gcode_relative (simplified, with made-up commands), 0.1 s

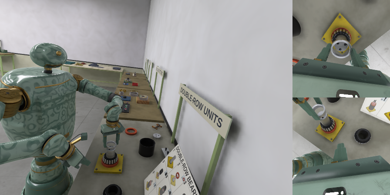R 413 -213 157, 35 54 -76, 84 -54 0, 0. L 452 -23 141, 1 0 -100, -74 -67 0, 62. Base. Camera 709 -729 667, -12 95 -29, 98 17 13

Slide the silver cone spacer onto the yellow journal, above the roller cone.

T1 G91 G1 X0.0 Y0.0 Z0.0 A0.0 B0.0 C0.0 S0.5
T2 G91 G1 X0.9 Y0.7 Z-4.7 A0.0 B0.0 C0.0 S51.8
